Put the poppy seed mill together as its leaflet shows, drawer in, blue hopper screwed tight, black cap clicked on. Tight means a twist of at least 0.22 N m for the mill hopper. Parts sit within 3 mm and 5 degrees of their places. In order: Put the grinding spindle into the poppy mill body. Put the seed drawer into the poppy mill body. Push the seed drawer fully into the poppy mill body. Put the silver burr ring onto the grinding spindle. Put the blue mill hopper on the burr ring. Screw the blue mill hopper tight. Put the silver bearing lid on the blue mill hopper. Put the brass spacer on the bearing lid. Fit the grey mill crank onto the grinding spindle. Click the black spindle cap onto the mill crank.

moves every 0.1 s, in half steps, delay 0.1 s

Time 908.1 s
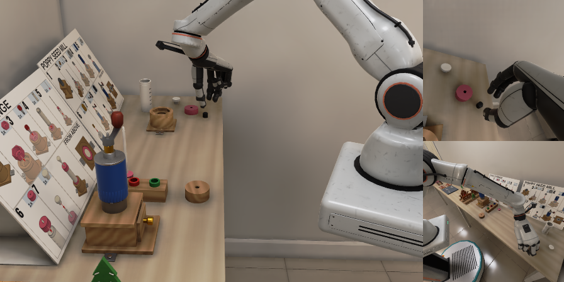C527 R498632595503600506553493585037t521537677i534596678m509596678r486557594l469556584e550518501

hold
hold
hold
R500500497
R499500496
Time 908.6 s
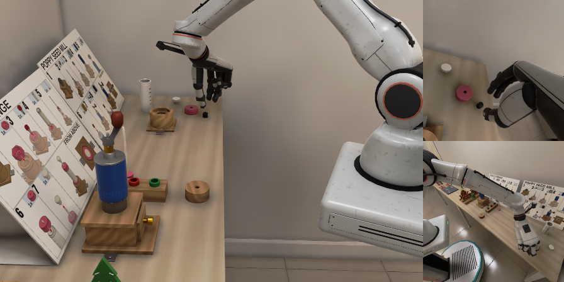C527 R498633595502600506552493585037t521537677i534596678m509596678r486557594l469556584e550518501

hold
hold
hold
R496512504t500505500i500494500m500495500
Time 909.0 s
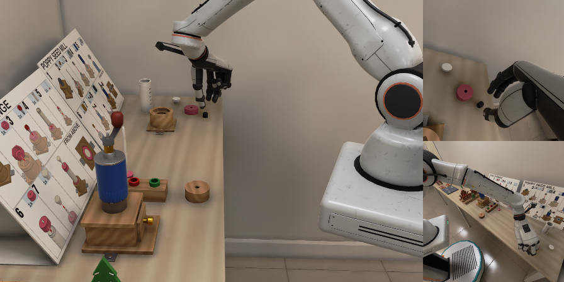C527 R498633594502600506552493585037t521537677i534596678m509596678r486557594l469556584e550518501

R490528507501502499500t501504499i500497499m500498499
R491540505t501510498i499495499m499496499r500500497l501500498
R497544503t500499500i500499500m499500500r500500501l501500501
R501538501t500504499i500496499m500497499r500500499l501500500
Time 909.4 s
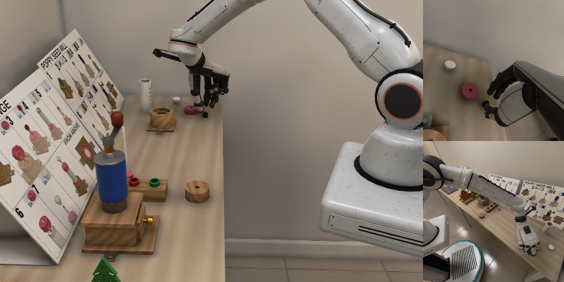C527 R496640596503600507553492584025t522544675i533591677m509592677r486557592l470556583e547523503

R500526500t501510498i499494499m500494499r500501496l500501497
R501512499t500499500i500501500m500501500r500500501l500500501
R501502499t500503500i500499500m500499500r500500499l500500499
Rt499492502i501503501m500502501r500500503l500500502
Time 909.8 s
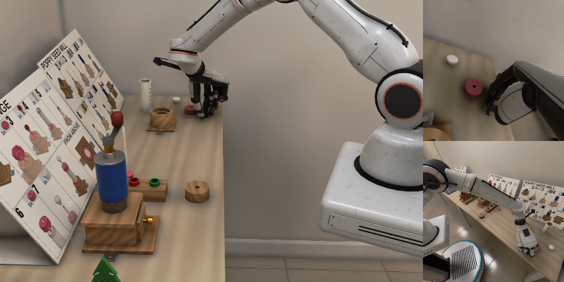C527 R496645596503600507553492584019t522548675i533588677m509590677r486557592l470556583e546526504

Rt499493502l500500501
Rt499496502i500500501m500500501
Rt499501501i500496500m500496500
R500500497t500503501i500495500m500496500
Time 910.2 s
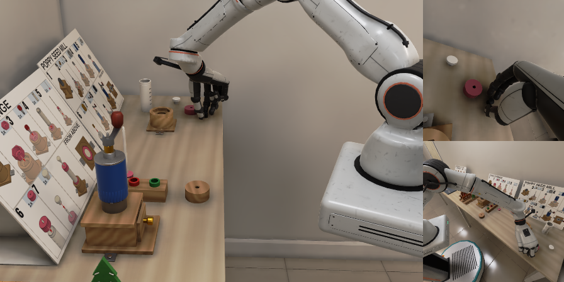C527 R496645596503600507553492584022t522546676i534589678m509590678r486557594l469556584e546526504

Rt500504500i500495500m500495500
Rt500505500i500495500m500496500
Rt500505500i500495500m500496500
Rt500505500i500495500m500495500
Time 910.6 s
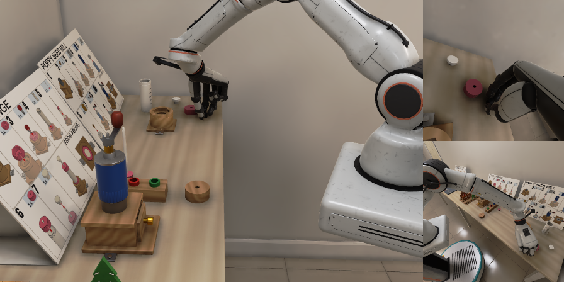C527 R496644596503600507553493584012t521549677i534582678m509584678r486557594l469556584e546526504

Rt500500499
Rt500506498i499498499m500499499r500500499
Rt501512496i499496498m500497498r500500496l501500497
Rt501518495i498494497m500495497l501501496
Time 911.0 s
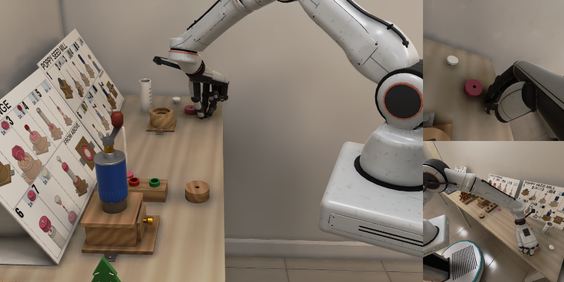C527 R496645596503600507553493584009t521550677i534580678m509582678r486557593l469556584e546526504

Rt501516495r500500496
Ri498493498m500494497r500500496l501501496
Rt501514496r500500496
Rr500501496l501501497
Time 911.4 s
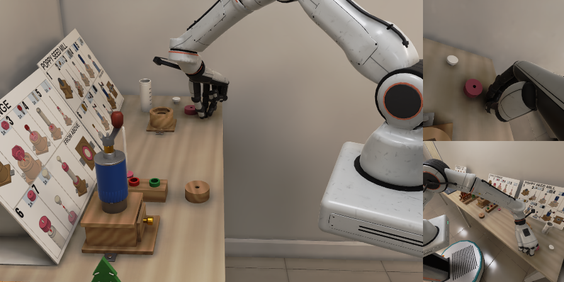C527 R496645596503600507553492584007t522552676i534580678m509582677r486557588l470557579e546526504

R503496500i499492497r500501496l500501497
R503484500
R502468496m499493497r499501496l500501497
R497458481
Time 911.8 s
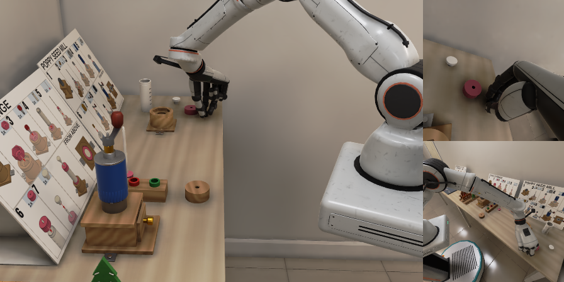C527 R496643596503600507553492584007t521552676i534579678m509582677r486558583l470558575e546525504

R492456461500498500500r500501497l500501497
R484450434i498494498r500502498
R477440414
R474436399
